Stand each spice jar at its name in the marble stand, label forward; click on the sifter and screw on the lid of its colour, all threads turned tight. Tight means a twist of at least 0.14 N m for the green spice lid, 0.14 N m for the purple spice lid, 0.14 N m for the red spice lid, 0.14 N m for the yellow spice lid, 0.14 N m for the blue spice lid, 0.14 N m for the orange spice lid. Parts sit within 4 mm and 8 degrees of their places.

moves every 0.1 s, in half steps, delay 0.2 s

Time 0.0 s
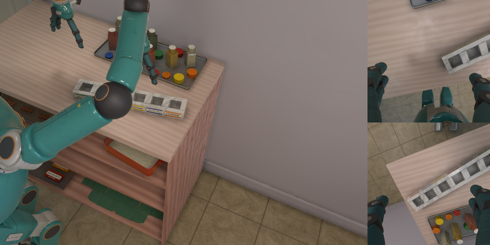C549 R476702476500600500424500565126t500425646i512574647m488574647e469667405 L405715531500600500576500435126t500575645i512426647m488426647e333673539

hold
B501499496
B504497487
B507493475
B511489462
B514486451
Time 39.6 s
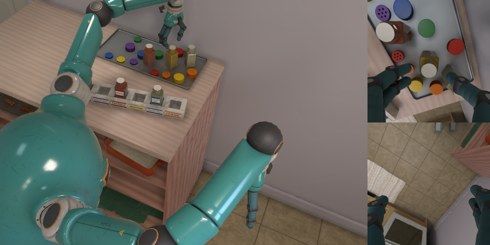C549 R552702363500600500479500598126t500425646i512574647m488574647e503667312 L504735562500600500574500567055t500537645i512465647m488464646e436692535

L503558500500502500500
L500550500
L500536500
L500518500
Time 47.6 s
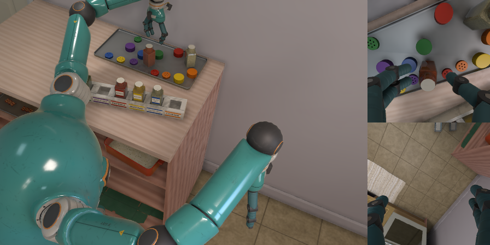C549 R552702363500600500479500598126t500425646i512574647m488574647e503667312 L486735567500600499569500427054t500537645i512465646m488465646e421695537

L471520473500494500500
L471534473500494500500
L481548482
L494554495e487514502
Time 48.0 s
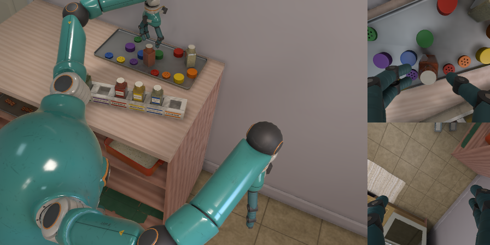C549 R552702363500600500479500598126t500425646i512574647m488574647e503667312 L481738563500600501571501430054t500537645i512465646m488465646e414697537

L500548500
L501534501
L500518500
hold
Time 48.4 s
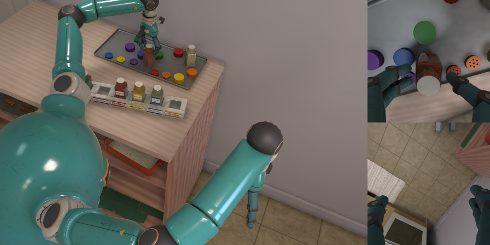C549 R552702363500600500479500598126t500425646i512574647m488574647e503667312 L480749561500600501572501430054t500537645i512465646m488465646e410699537

hold
Lt500496500i500504500m500504500
Lt500495500i500505500m500505500
hold
Lt500495500i500505500m500505500
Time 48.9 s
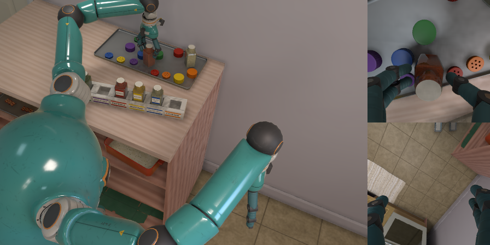C549 R552702363500600500479500598126t500425646i512574647m488574647e503667312 L480750561500600501572501430051t500535645i512466646m488467646e410699537

Lt500496500i500505500m500504500
Lt500496500i500505500m500505500
Lt500501500i500505500m500501500
Lt500493498i500505499m500505499
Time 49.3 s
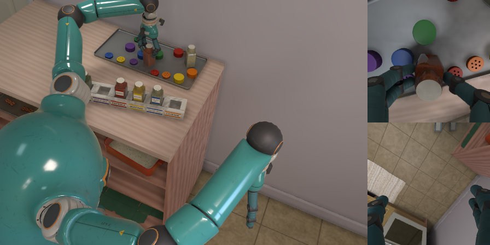C549 R552702363500600500479500598126t500425646i512574647m488574647e503667312 L480750561500600501572501430041t500530645i512472647m488472646e410699537

Lt500484495i500510497m500511497
Lt500477492i500515495m500516495
Lt500478493m500515496
Li500516495m500516495
Lm500516496
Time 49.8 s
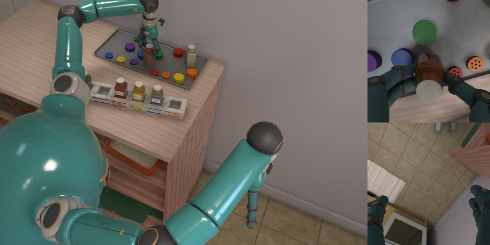C549 R552702363500600500479500598126t500425646i512574647m488574647e503667312 L480750561500600501572501430037t500528645i512473646m488473646e410699537

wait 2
L505482488500490500500
L512464473500476500500
L523454445500452500500
L535450421499428499500
L540454409499416499500
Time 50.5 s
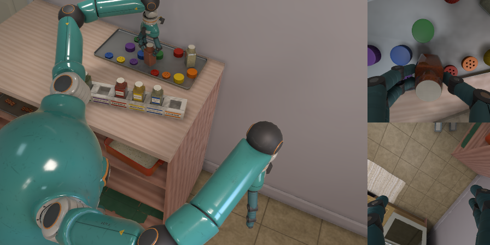C549 R552702363500600500479500598126t500425646i512574647m488574647e503667312 L481746559500600501577501437037t500528645i512473646m488473646e410699537

L540458404499412501500
L542460402499410501500
L542460405500410500500
L542460405499410499500
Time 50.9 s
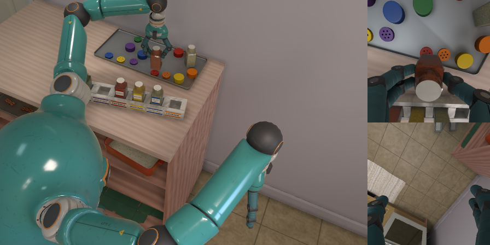C549 R552702363500600500479500598126t500425646i512574647m488574647e503667312 L489736540500600501600500491037t500528645i512473646m488473646e417696537

L543460401497408500500e562468486
L544464399497406500500e564462481
L544472399500404500500e567462475
L543490401500406500500e566468474
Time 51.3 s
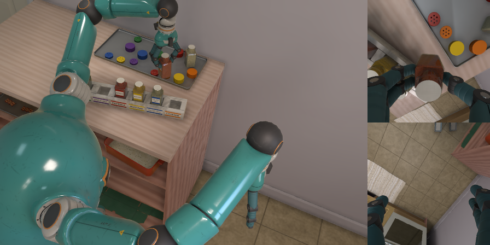C549 R552702363500600500479500598126t500425646i512574647m488574647e503667312 L499728518500600501583500556037t500528645i512473646m488473646e430690535

L537528417500422500500e552482480
L526560440497442500500e536496487
L513564471497470500500
L504550493499490499500
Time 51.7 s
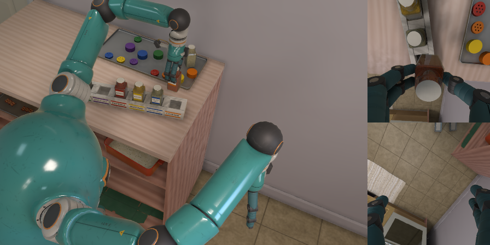C549 R552702363500600500479500598126t500425646i512574647m488574647e503667312 L509727497500600501531499595037t500528645i512473646m488473646e444683530

L499526501
hold
hold
hold
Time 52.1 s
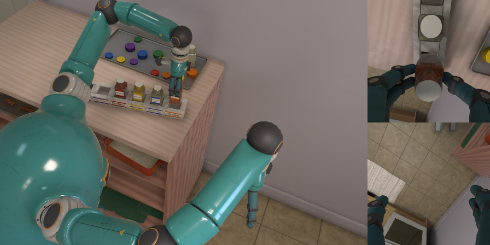C549 R552702363500600500479500598126t500425646i512574647m488574647e503667312 L510738493500600501517500598037t500528645i512473646m488473646e446685530

hold
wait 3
L501512501500498500500
L503526500500494500500
L501538499
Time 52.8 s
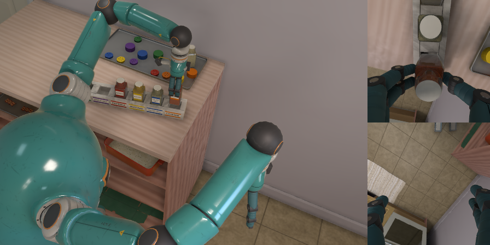C549 R552702363500600500479500598126t500425646i512574647m488574647e503667312 L510738494500600500518500598037t500528645i512473646m488473646e446685530

L500540500
L500532500
L500522500
L500510500
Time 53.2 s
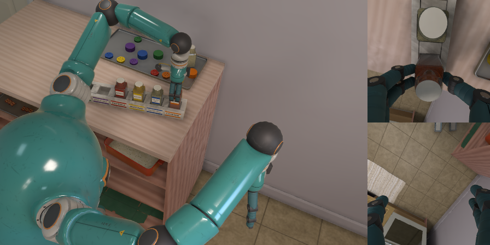C549 R552702363500600500479500598126t500425646i512574647m488574647e503667312 L511745494500600500515500599037t500528645i512473646m488473646e446687531

hold
hold
Lt500490498i500508498m500509498
Lt500499500i500501500m500501500
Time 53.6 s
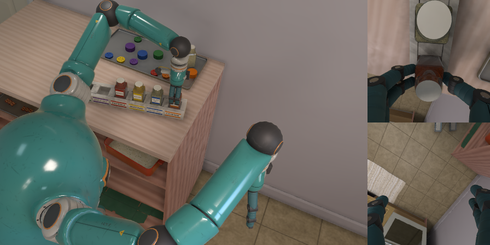C549 R552702363500600500479500598126t500425646i512574647m488574647e503667312 L511748493500600500515500599037t500528645i512473646m488473646e446688531

Lt500501500i500498500m500498500
Lt500502500i500497500m500497500
L500498500t500503500i500496500m500496500
L500494500t500506500i500493500m500494500
L500478500t500506500
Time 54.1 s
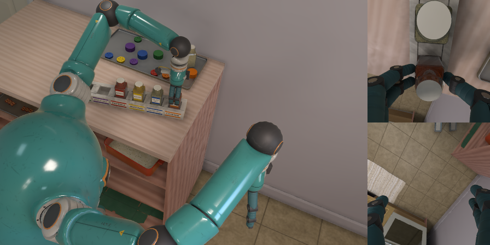C549 R552702363500600500479500598126t500425646i512574647m488574647e503667312 L511748494500600500515500599043t500531645i512471646m488471646e446688531

L502458504t500504500m500496500
L505438515500506500500
L507428531500514500500
L512440560500526500500e490488499
